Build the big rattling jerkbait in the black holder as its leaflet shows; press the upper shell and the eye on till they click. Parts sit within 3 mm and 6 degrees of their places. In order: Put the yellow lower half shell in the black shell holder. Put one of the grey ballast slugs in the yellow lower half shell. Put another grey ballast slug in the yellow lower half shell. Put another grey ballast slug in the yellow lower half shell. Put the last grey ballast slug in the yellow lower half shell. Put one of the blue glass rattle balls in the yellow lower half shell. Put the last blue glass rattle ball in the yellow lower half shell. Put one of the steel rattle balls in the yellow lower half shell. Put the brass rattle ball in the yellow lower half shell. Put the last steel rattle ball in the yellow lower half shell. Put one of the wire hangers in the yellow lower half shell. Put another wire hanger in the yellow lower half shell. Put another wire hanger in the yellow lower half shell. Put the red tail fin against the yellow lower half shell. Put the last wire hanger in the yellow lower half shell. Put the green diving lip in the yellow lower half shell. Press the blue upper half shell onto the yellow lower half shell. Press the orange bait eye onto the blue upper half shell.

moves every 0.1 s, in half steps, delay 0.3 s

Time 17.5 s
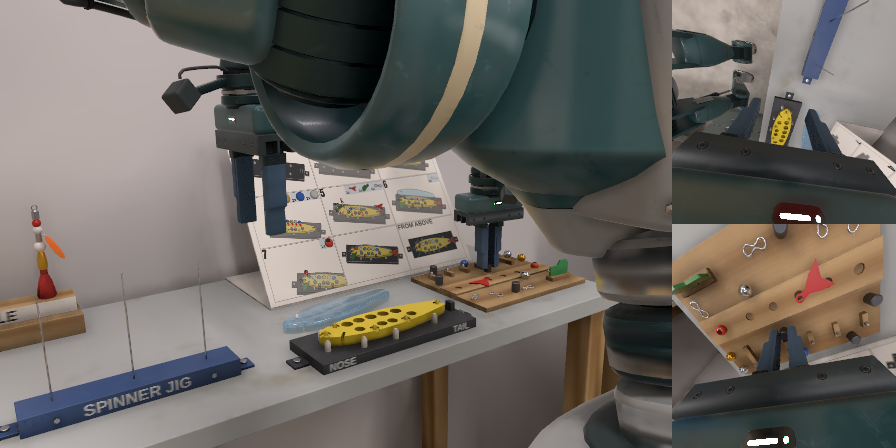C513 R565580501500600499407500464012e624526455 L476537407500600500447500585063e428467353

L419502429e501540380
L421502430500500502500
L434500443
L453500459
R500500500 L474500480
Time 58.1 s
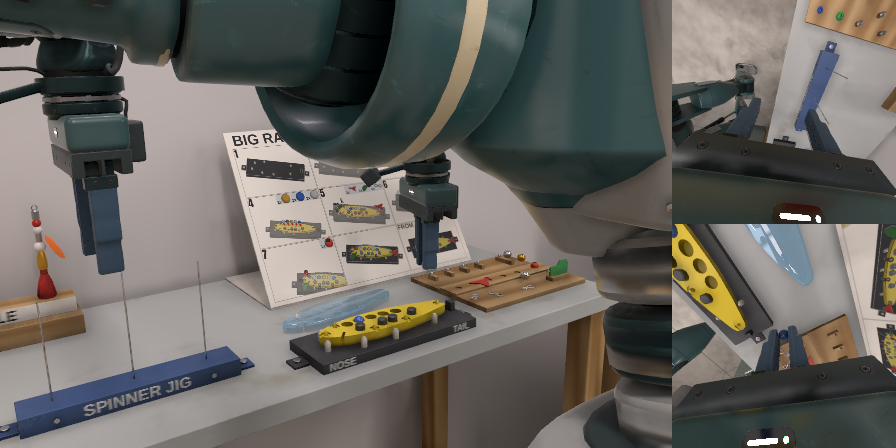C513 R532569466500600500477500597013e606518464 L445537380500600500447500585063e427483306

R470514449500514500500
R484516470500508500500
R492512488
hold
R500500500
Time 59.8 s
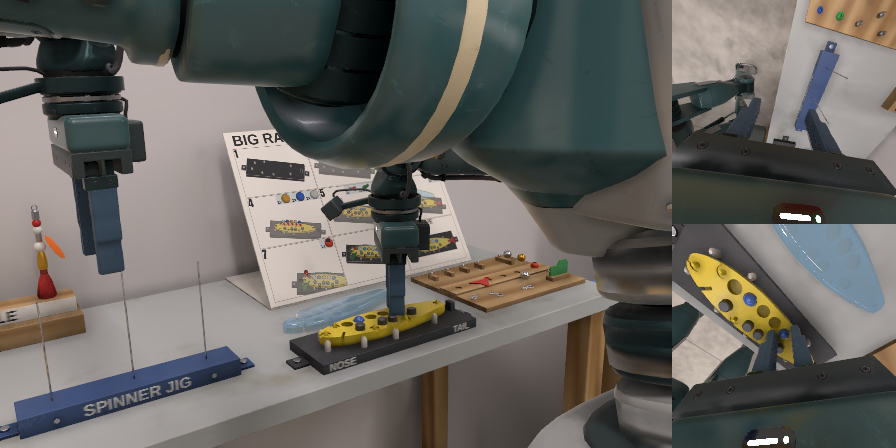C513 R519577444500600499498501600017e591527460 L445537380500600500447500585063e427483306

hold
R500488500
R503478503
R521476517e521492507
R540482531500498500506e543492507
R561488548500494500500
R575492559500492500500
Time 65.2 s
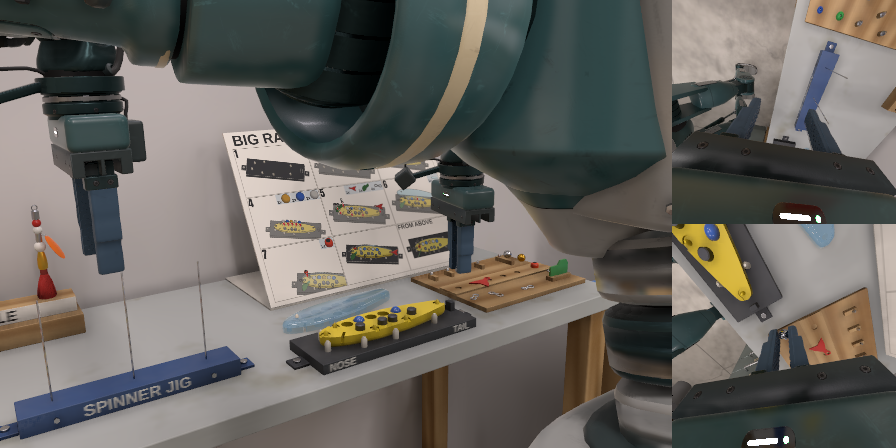C513 R543570463500600499472501596013e619518461 L445537380500600500447500585063e427483306

R417506437498494500500
R428510446500494500500
R451514461
R472516478
R488512489500498502500
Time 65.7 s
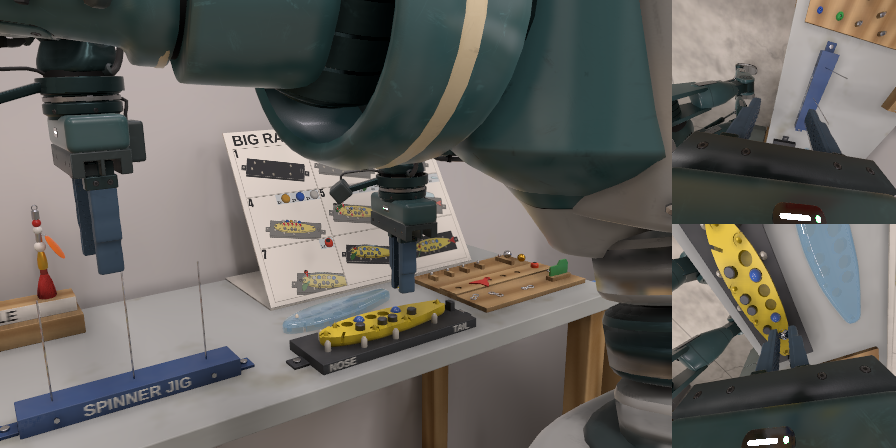C513 R520571446501600499466502594013e594523462 L444537380500600500447500585063e427483306

R495504497
hold
hold
R502508500
R502514500
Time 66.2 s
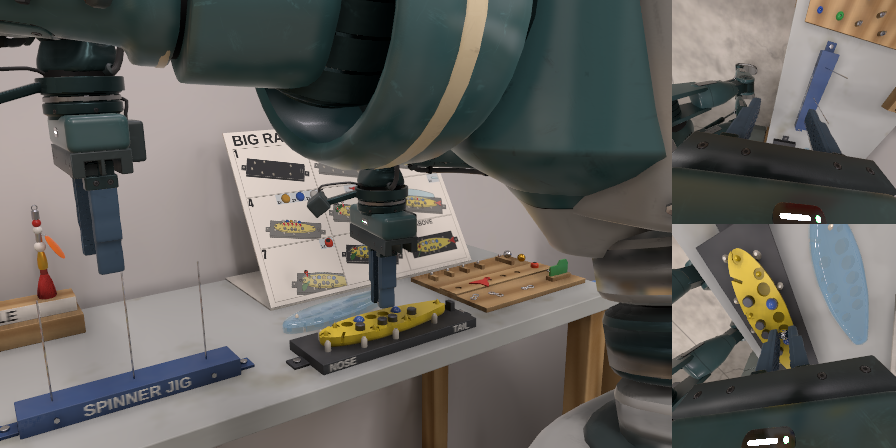C513 R514574442500600499464501593013e586526460 L445537380500600500447500585063e427483306

R500516500
R500514500500500500514
R500508500500500500504
hold
R500500500
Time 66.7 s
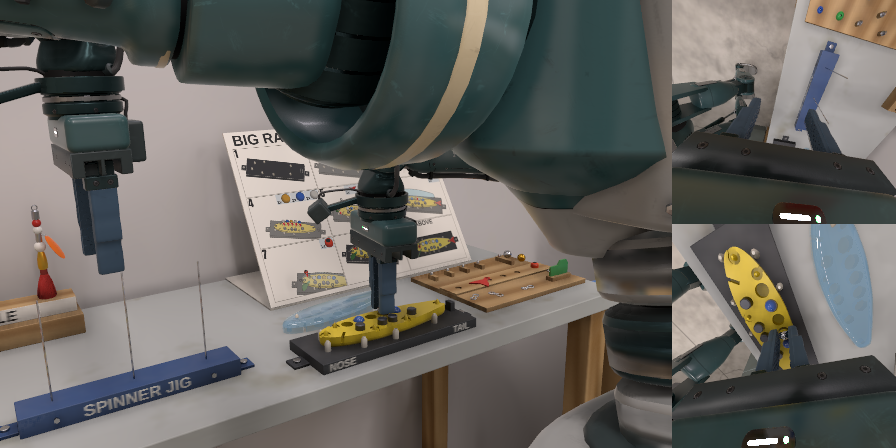C513 R514576442500600499464501593013e587526460 L445537380500600500447500585063e427483306

hold
hold
hold
hold
hold
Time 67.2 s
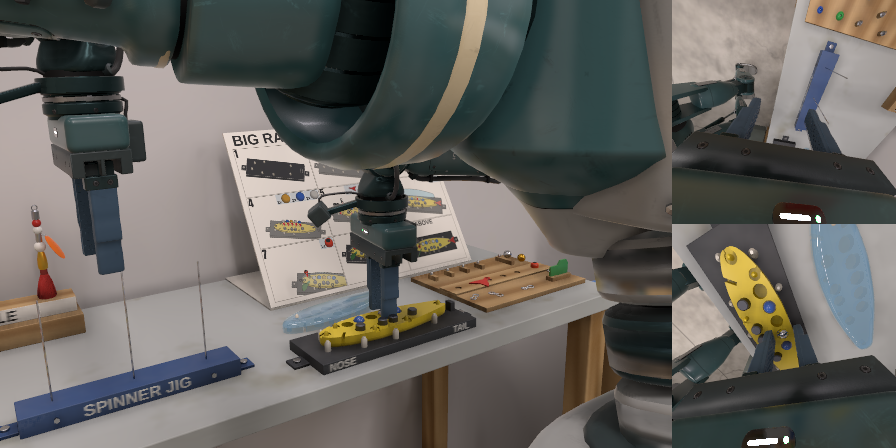C513 R514577442500600499464501593023e587527459 L445537380500600500447500585063e427483306

hold
R500488502
R503478505500502500500
R518476520500504500500
R537482539500508498506
R557488559500512500500
R568494572500516500500
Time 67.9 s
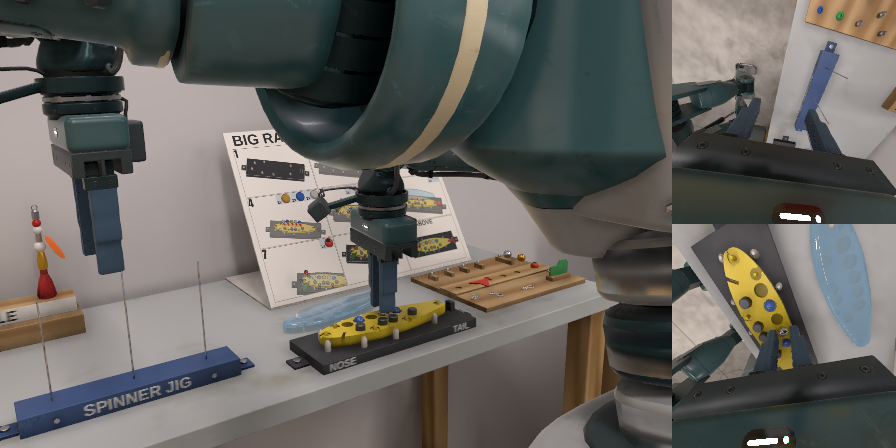C513 R515575443500600499464501593017e587526460 L445537380500600500447500585063e427483306

R573498579500516500500
R575500579500516500500
R575500579500516500500
R577500580500518498500
R577500582500518498500
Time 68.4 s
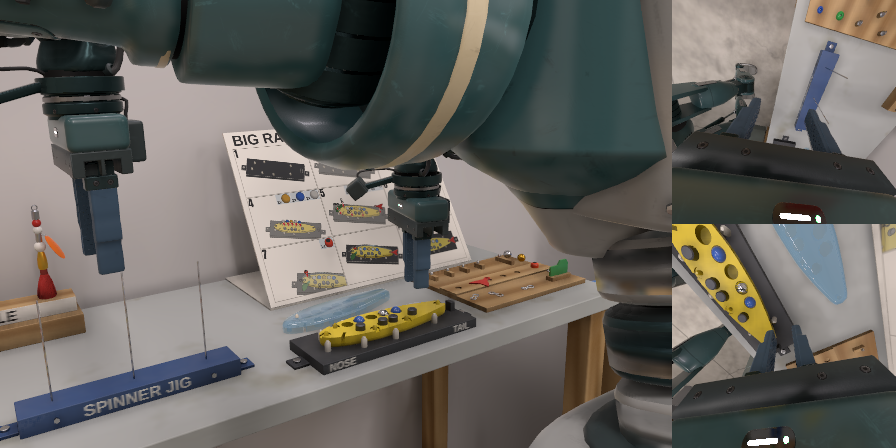C513 R530572458500600499475501597023e604521463 L445537380500600500447500585063e427483306

R577500582500516500500
R575500579500516500500
R575500579500516500500
R575500579500516500500
R577500580500516498500
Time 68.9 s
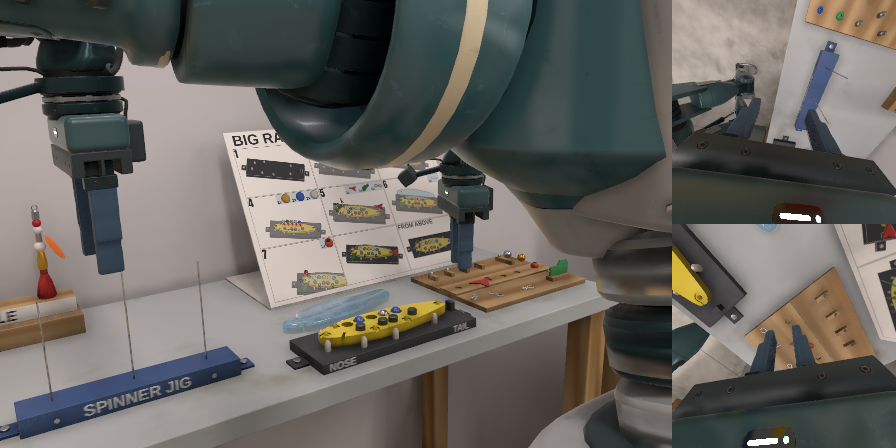C513 R550571479500600499490501600023e622516461 L445537380500600500447500585063e427483306

R577502580500516498500
R573504577502516500500
R567510570502516500500
R557518559500512498500
R538524541500508498500
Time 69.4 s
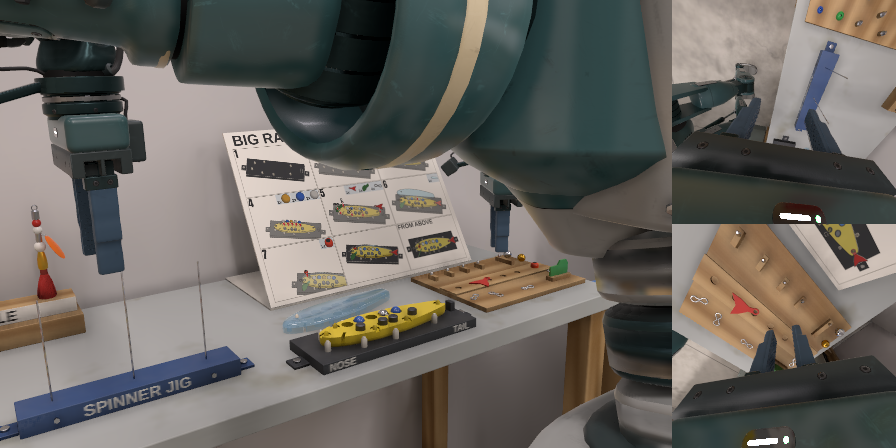C513 R571571500500600498506502600023e632511458 L445537380500600500447500585063e427483306

R520524521
R509516508502502500500
hold
hold
hold
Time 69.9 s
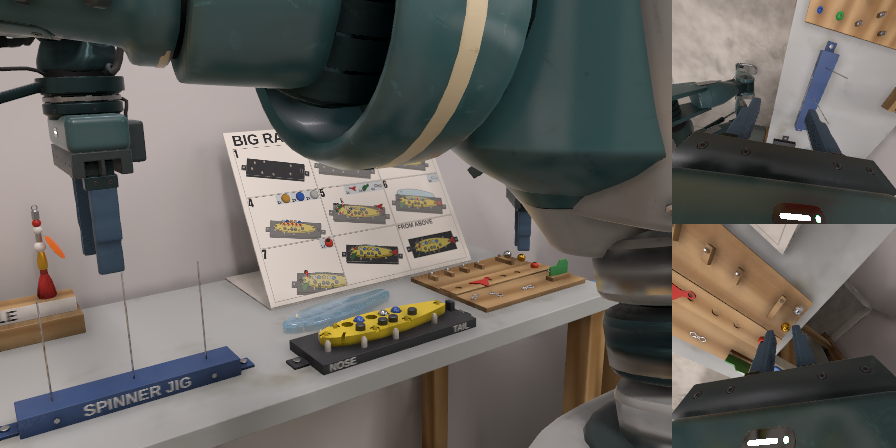C513 R583576513499600499515501599023e632511458 L445537380500600500447500585063e427483306

R498508500
R496518499
R496522499
R500516500
R500510500
R500504500
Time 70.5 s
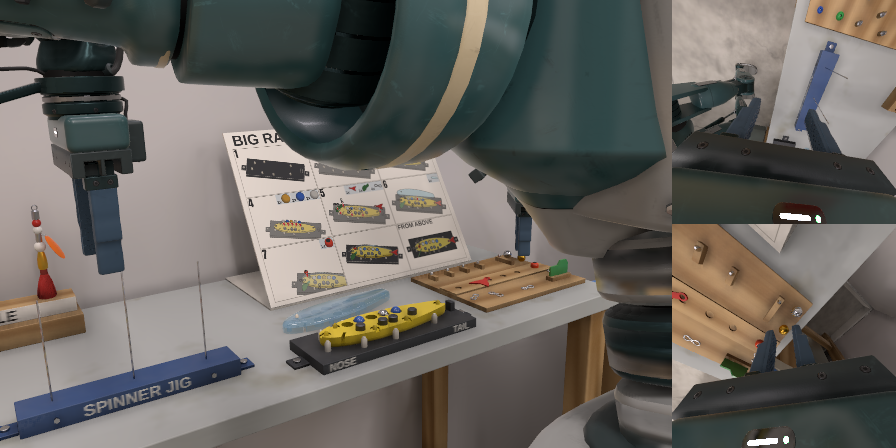C513 R583578514499600500516501599023e632512458 L445537380500600500447500585063e427483306

hold
R500500500500500502487
hold
hold
hold
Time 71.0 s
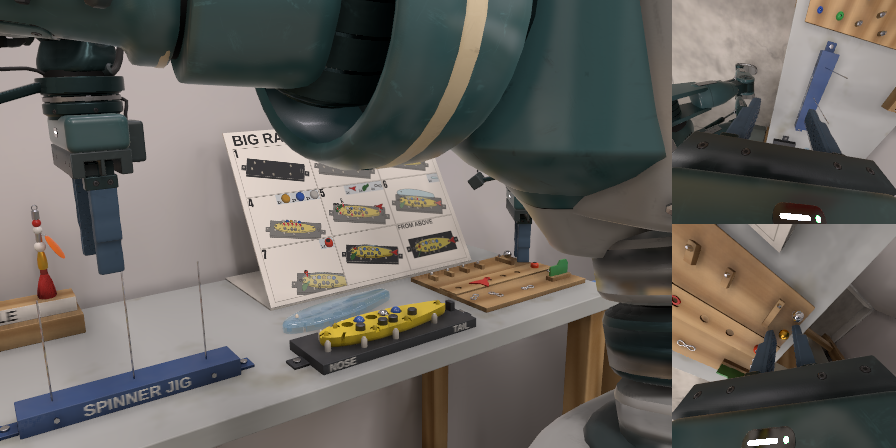C513 R583581514499600500516501599023e631513458 L445537380500600500447500585063e427483306

hold
R500498500500500500496
hold
R500500500
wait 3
R500486500
R498472498
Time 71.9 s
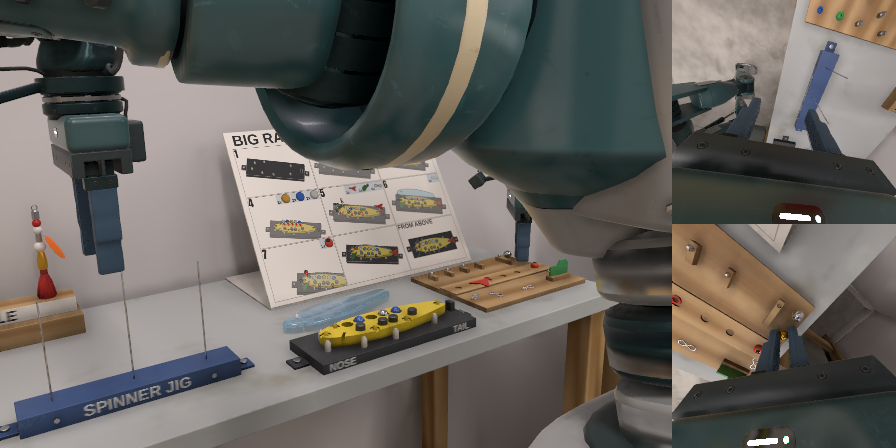C513 R583581514498600499516501599013e631513458 L445537380500600500447500585063e427483306

R490456490500498500500
R476450477500496500500
R458458458500490500500
R441474440498486500500
R431488430498484500500
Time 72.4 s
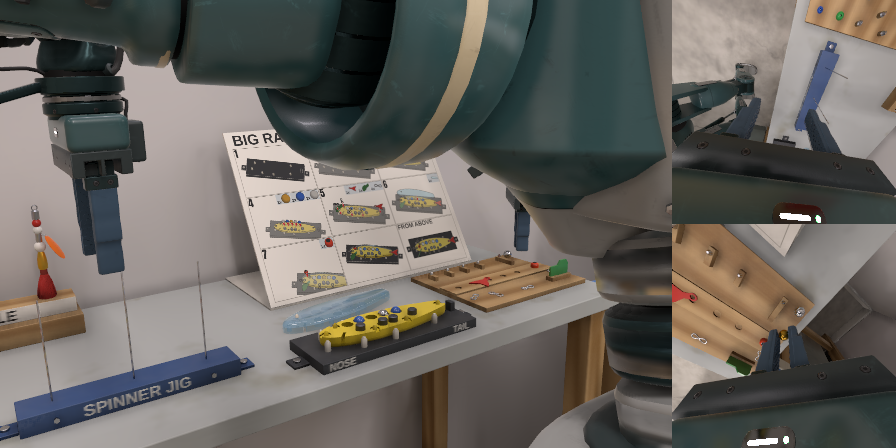C513 R582574512498600500515501599013e633511458 L445537380500600500447500585063e427483306

R428496425500482500500
R427500423500482500500
R427502423498482500500
R426502425498482500500
R424500424500482500500
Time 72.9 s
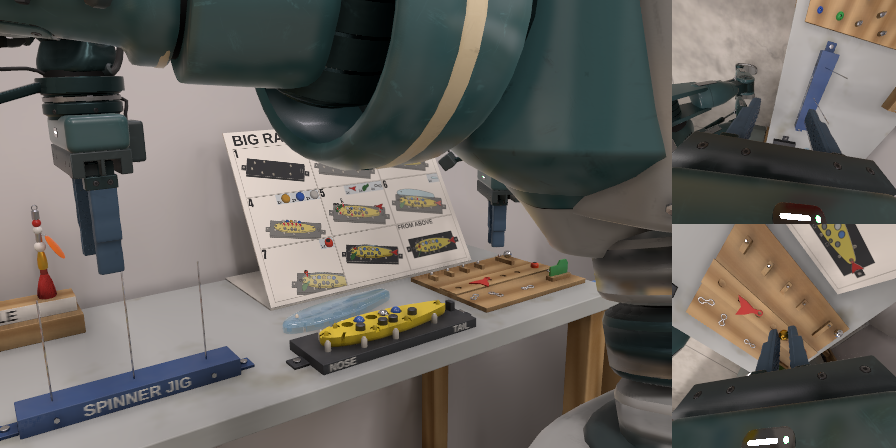C513 R565569495499600500501500600013e631511459 L445537380500600500447500585063e427483306

R425498422500482500500
R427500423500482500500
R427500423500482502500
R427500423500482502500
R427500423498482500500
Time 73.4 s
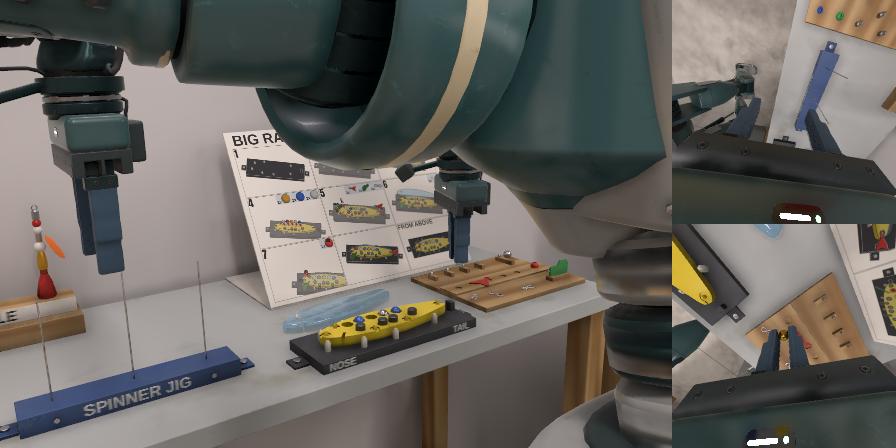C513 R545569475500600499484501599013e620516461 L445537380500600500447500585063e427483306

R426500425498482500500
R426500425500482500500
R430502426500484500500
R435506431500484500500
R443510441500486500500
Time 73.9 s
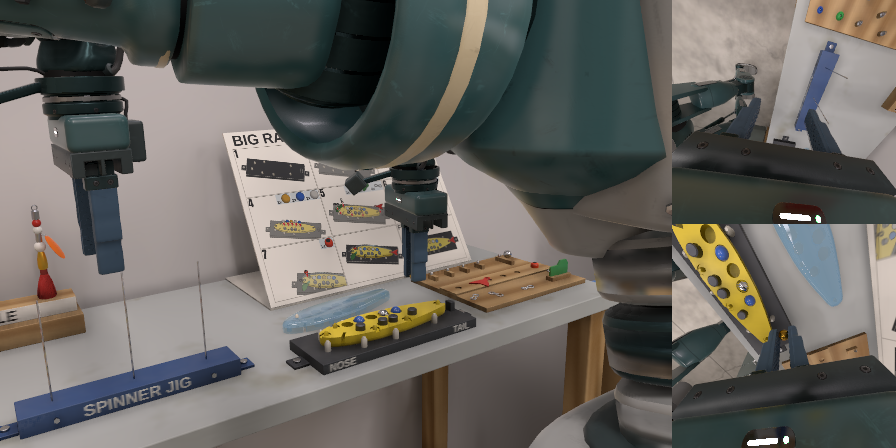C513 R525570455500600499468501595013e601521463 L445537380500600500447500585063e427483306

R460514459500490502500
R478516477500494502500
R492512490
hold
hold
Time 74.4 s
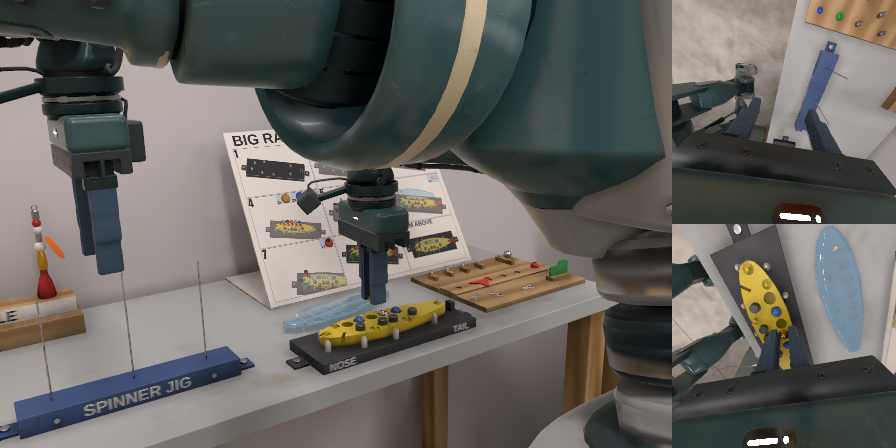C513 R511572440501600499456501590013e582525460 L444537380500600500447500585063e427483306

hold
R500508500
R498516500
R498518498
R500514498502500500515
R500510500502500500504
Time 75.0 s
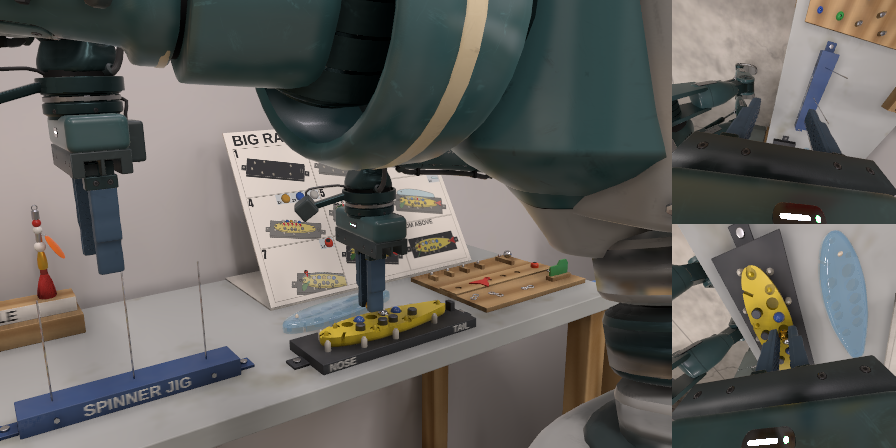C513 R510575440500600499456501590013e582526459 L445537380500600500447500585063e427483306

R500504500500500500500
hold
hold
hold
hold
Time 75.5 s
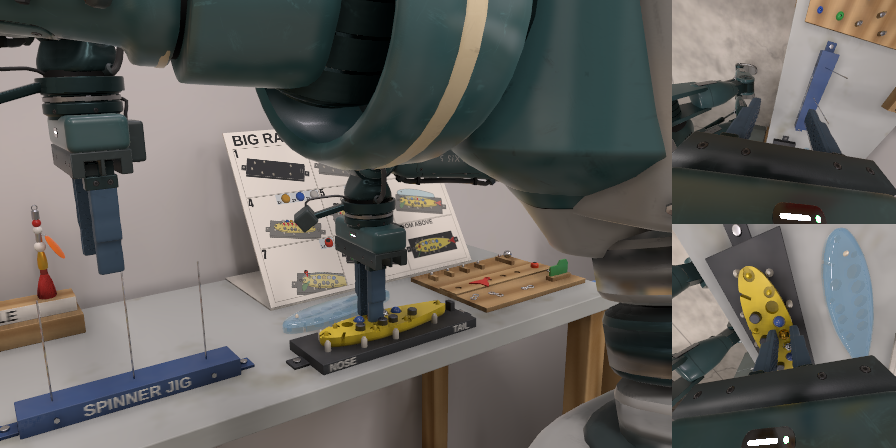C513 R510577439500600499456501590017e582527458 L445537380500600500447500585063e427483306

hold
R502488502
R505476507
R519474525
R537480545500500500506
R555488567
R564494581
R571498589
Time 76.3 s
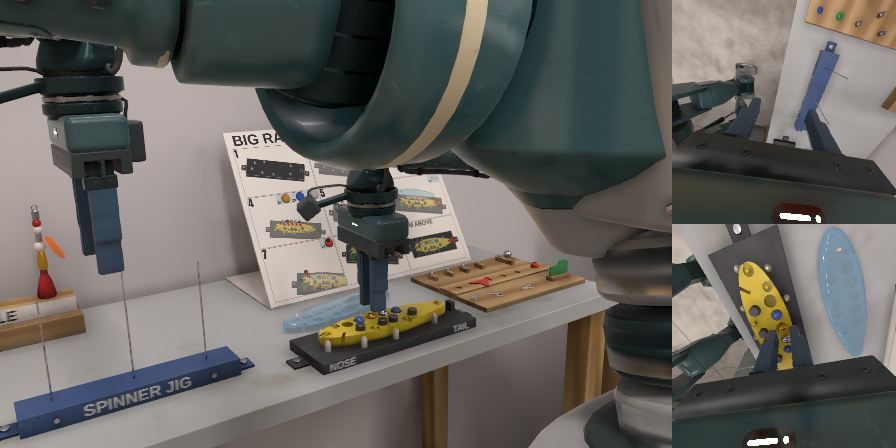C513 R512573442500600499456501590017e584525460 L444537380500600500447500585063e427483306

R571500589
R573500589
R573502589
R573502589
R573500587
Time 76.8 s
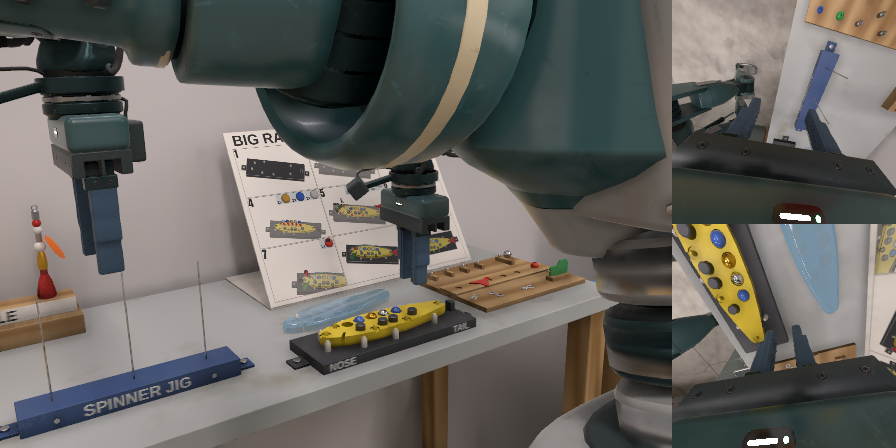C513 R529571462500600499456501590023e603520463 L445537380500600500447500585063e427483306

R573500587
R571500589
R571500589
R573500587
R573502587
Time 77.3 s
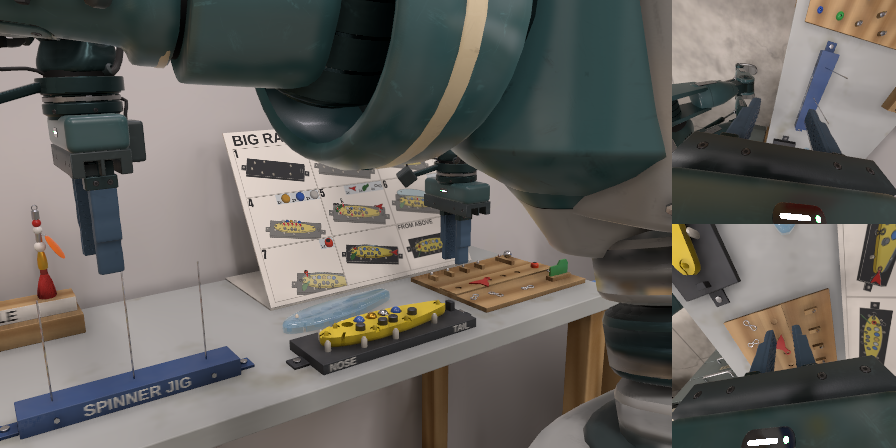C513 R549571485499600499456501590023e620514462 L445537380500600500447500585063e427483306

R571504587
R565508579
R555516567
R537522545
R521524525
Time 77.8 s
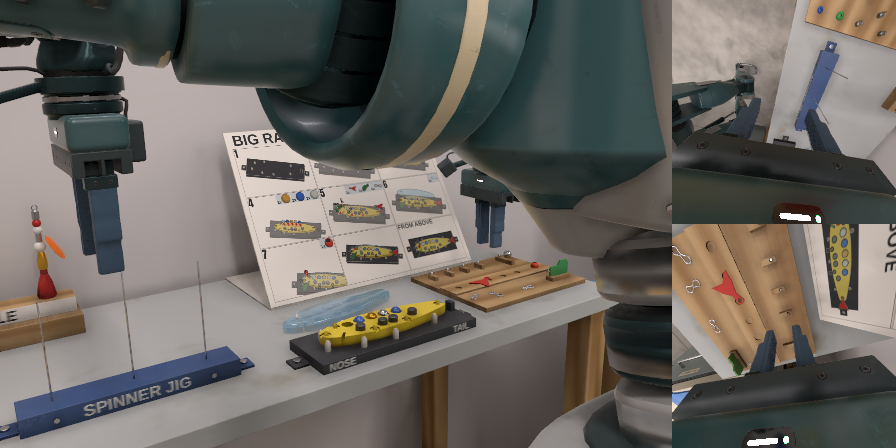C513 R568572509499600499456500590023e626510461 L445537380500600500447500585063e427483306

R508518510
hold
hold
hold
R500508500
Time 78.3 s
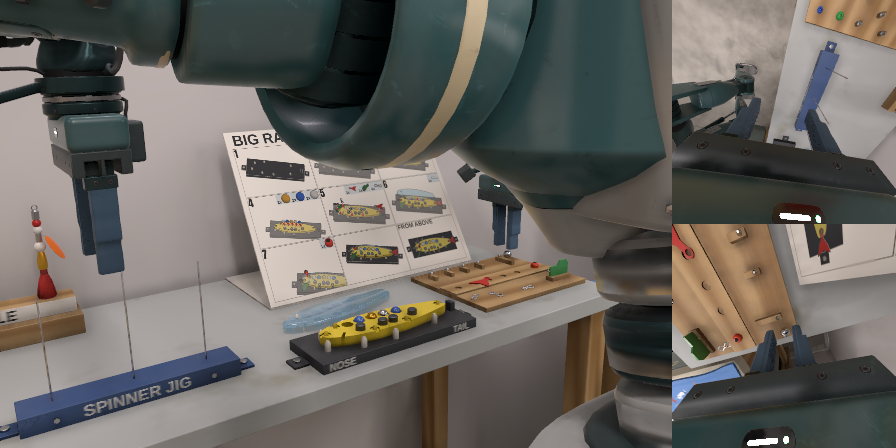C513 R577577519498600499456500590023e624511462 L445537380500600500447500585063e427483306

R500516500
R500520500
R500518500
hold
hold
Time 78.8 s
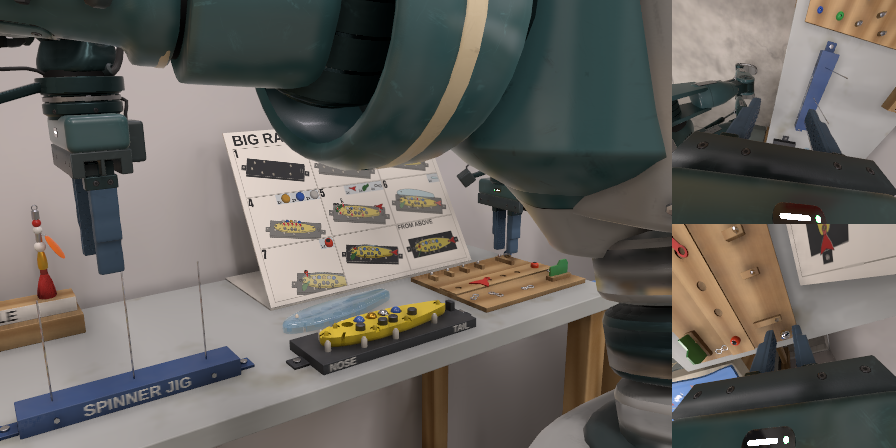C513 R577579519498600499456500590023e624512462 L445537380500600500447500585063e427483306

R498500500
R498500500500500500487
hold
hold
hold
hold
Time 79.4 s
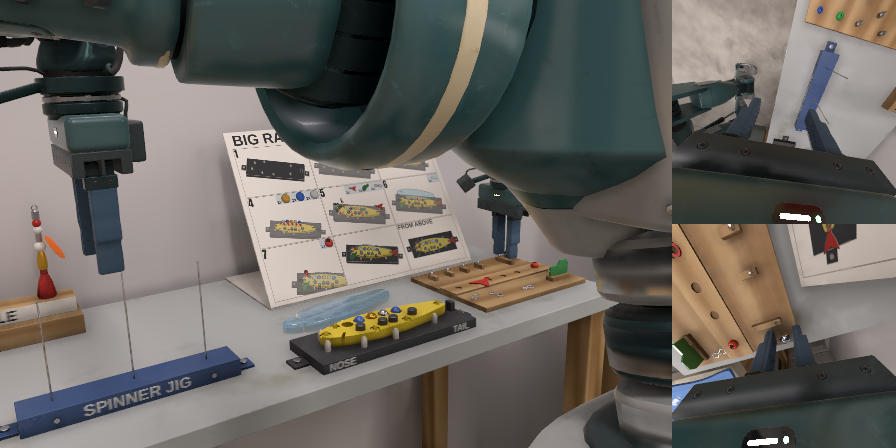C513 R577581519498600499456500590021e623513462 L445537380500600500447500585063e427483306

R500500500500500500496
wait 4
R500484500
R498466498
R487452485500502500500
R470446467500504500500
R451458444500506500500
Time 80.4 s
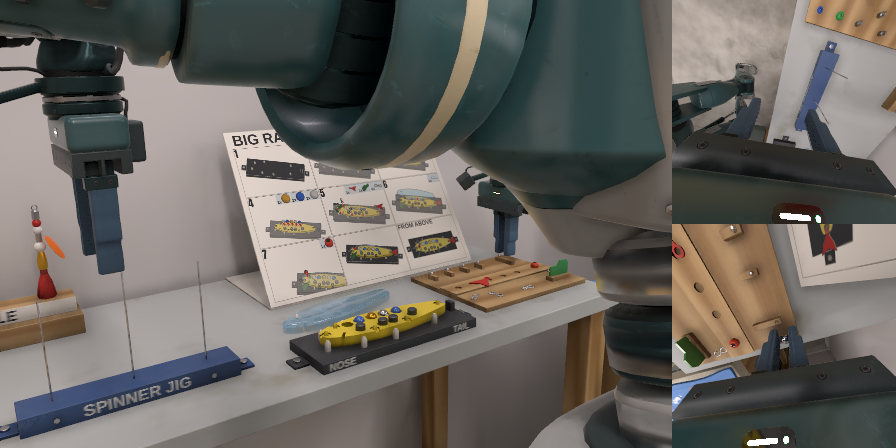C513 R577579519499600500456500590013e623512462 L445537380500600500447500585063e427483306

R437478429498506500500
R429492419498506500500
R426498415498508500500
R425500412500508500500
R424500414500506500500
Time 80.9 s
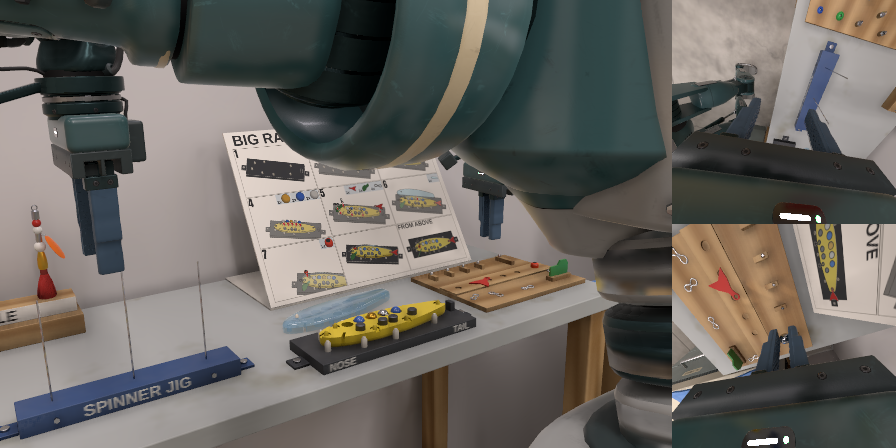C513 R566569506499600500460500592013e626510462 L445537380500600500447500585063e427483306

R424500416500506502500
R422500414500508502500
R423500412500508500500
R425500412498508500500
R425500412498508500500
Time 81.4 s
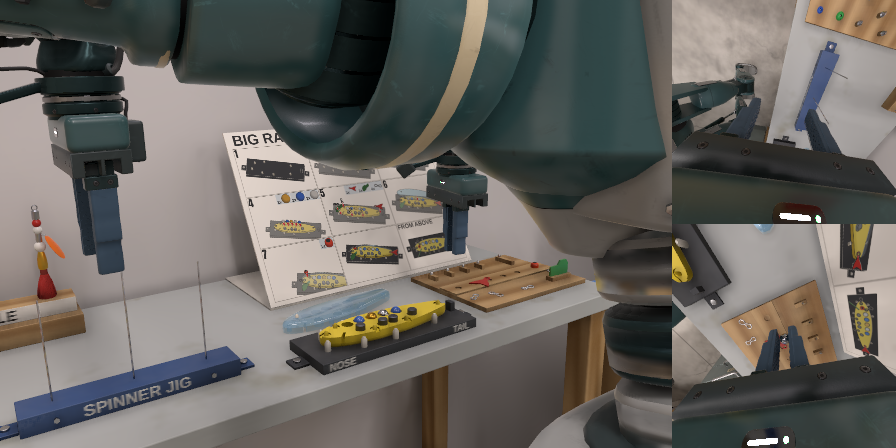C513 R545569484499600500466500594013e618514463 L445537380500600500447500585063e427483306

R424500414500506500500
R424500414500506500500
R426500415500508502500
R426502415500508502500
R427504413500506500500
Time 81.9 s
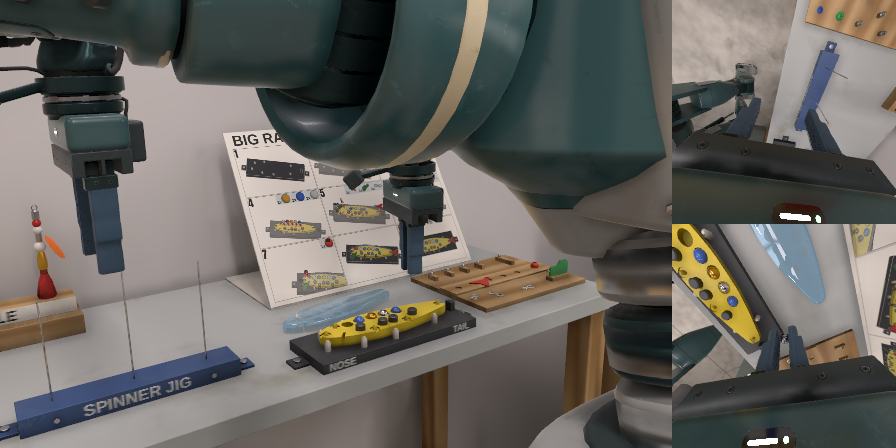C513 R525569461500600499473501596013e601519464 L445537380500600500447500585063e427483306

R431506420500506500500
R439508432500506500500
R458514450
R476516470500502502500
R488512487
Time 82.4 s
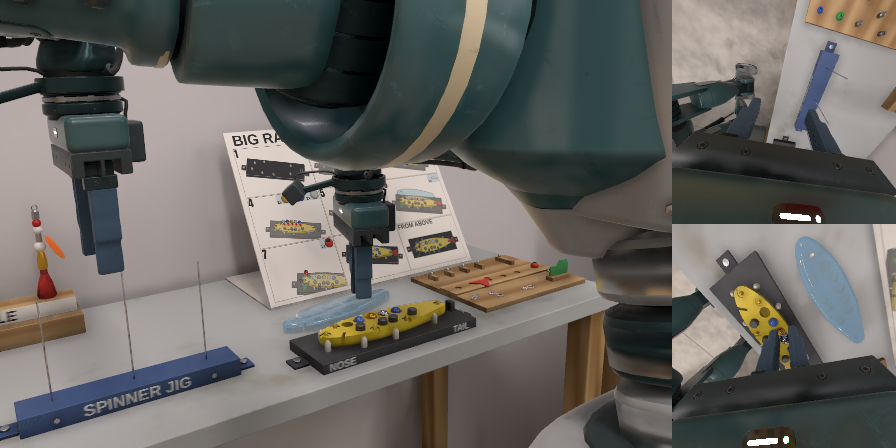C513 R505570439501600499479501598013e578524459 L444537380500600500447500585063e427483306

hold
R500500500
hold
hold
hold
hold
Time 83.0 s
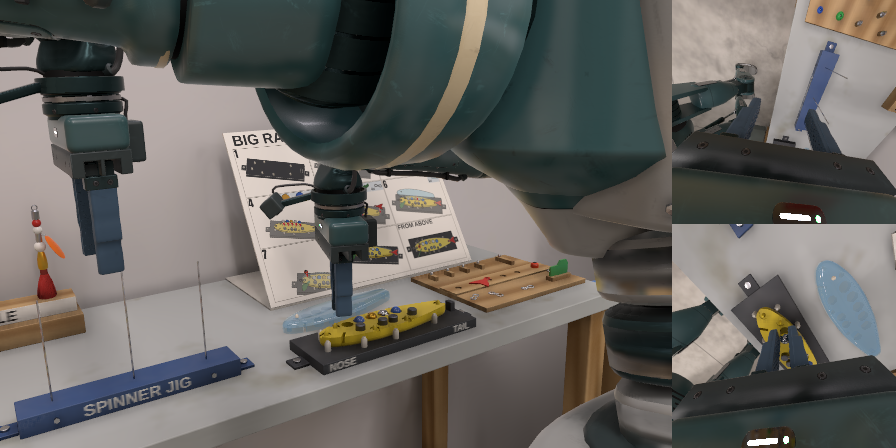C513 R500573434500600499481501598013e571526455 L445537380500600500447500585063e427483306

R502500502
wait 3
R498506500500502498500
R498512498
R500516498498500500500
R500516500
R500514500
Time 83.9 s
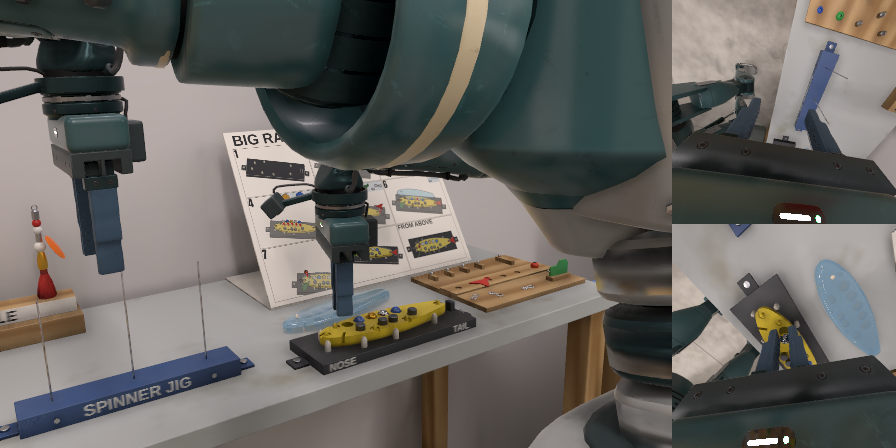C513 R500573434500600499481501598013e571526455 L445537380500600500447500585063e427483306

R500512500500500500514
R500506500500500500504
hold
hold
hold
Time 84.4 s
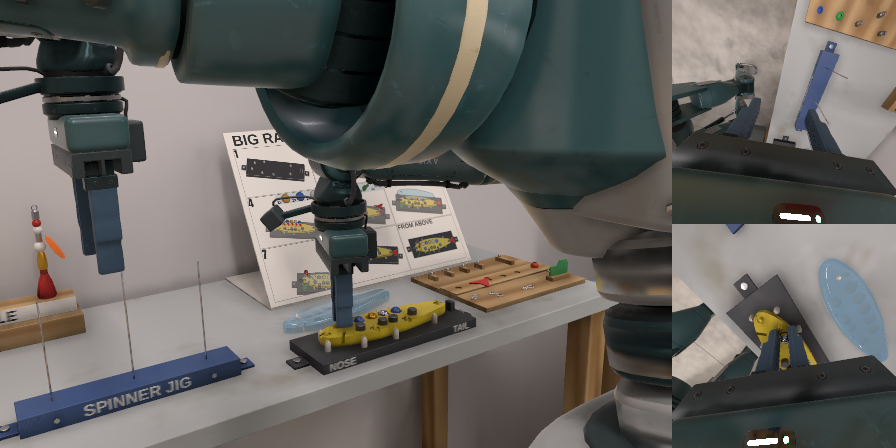C513 R500577434501600498481502598013e571527455 L445537380500600500447500585063e427483306

hold
R500490500
R505478503
R523476515500498500500
R545480528500494500500
R566486543500492500500
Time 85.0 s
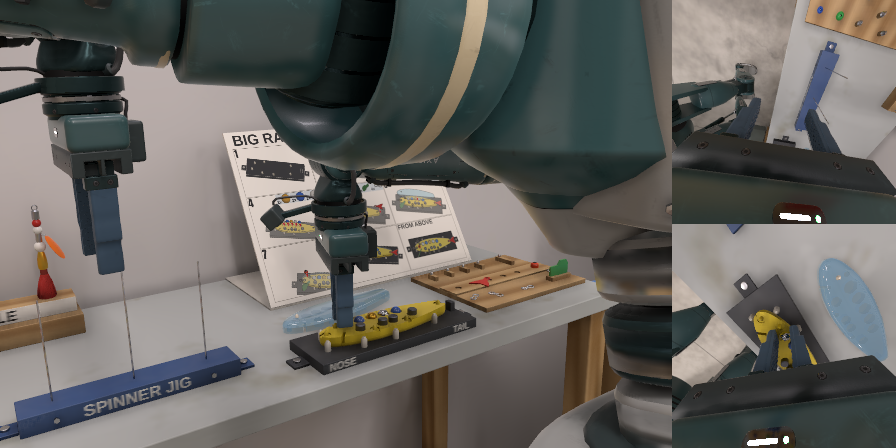C513 R500576434501600498481502598017e571527455 L445537380500600500447500585063e427483306

R583492553500490500500
R592498557500488500500
R594500557500488500500
R592500559500488500500
R592500559500488500500
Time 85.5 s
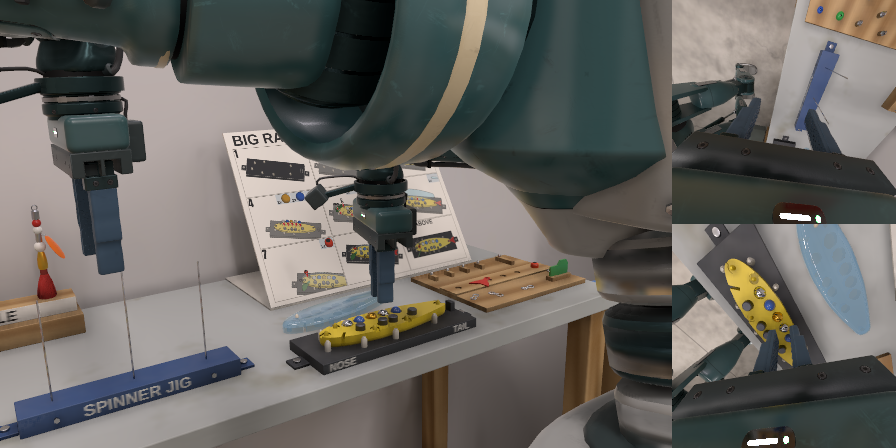C513 R517572443500600499475501597017e586524461 L445537380500600500447500585063e427483306

R594500559500490500500
R592500557500490500500
R592500557500488500500
R592500557500488500500
R590502558500490500500
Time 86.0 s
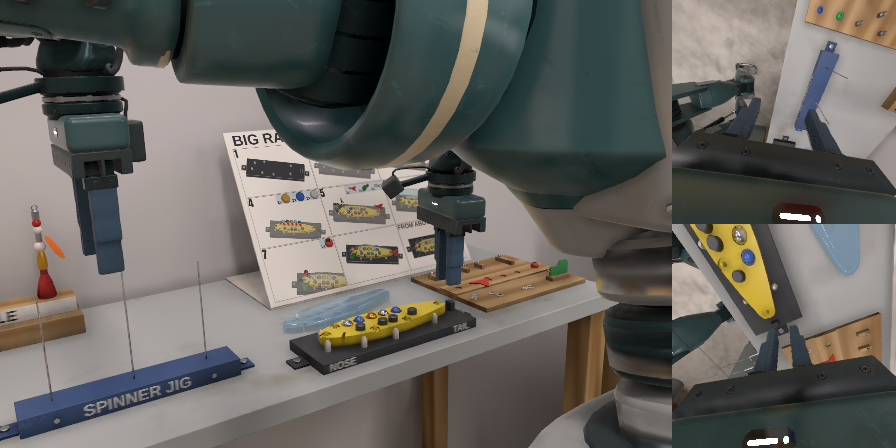C513 R542571458499600499465501594017e614518462 L445537380500600500447500585063e427483306

R590508556500490498500
R581516550500490498500
R570524544500492500500
R545528528500494500500
R524528513
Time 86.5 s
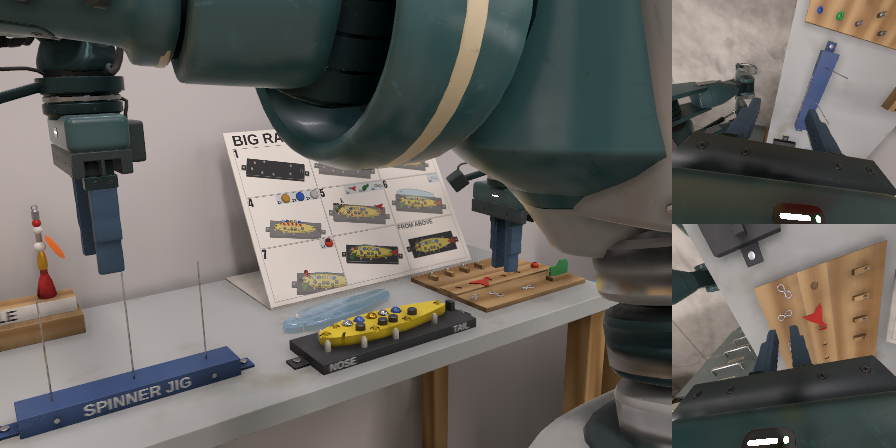C513 R566572473499600499455500589017e637510456 L445537380500600500447500585063e427483306

R507518504
hold
R500500500
hold
R500500500
